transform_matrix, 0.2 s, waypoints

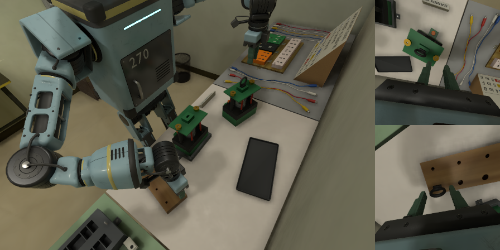R 394 -284 65, 0 0 -100, -97 23 0, 56. L 389 270 282, 0 0 -100, -1 100 0, 30. Base. Camera 652 -450 731, -45 48 -75, 80 60 -10
right matrix: -0.230 -0.973 -0.001 0.394 -0.973 0.230 0.002 -0.284 -0.002 0.002 -1.000 0.065; gripper: 0.056
left matrix: -1.000 -0.009 0.001 0.389 -0.009 1.000 0.003 0.270 -0.001 0.003 -1.000 0.282; gripper: 0.030
base: 0.000 0.000 0.000

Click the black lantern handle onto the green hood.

right matrix: -0.229 -0.973 0.000 0.393 -0.973 0.229 0.002 -0.283 -0.002 0.001 -1.000 0.053
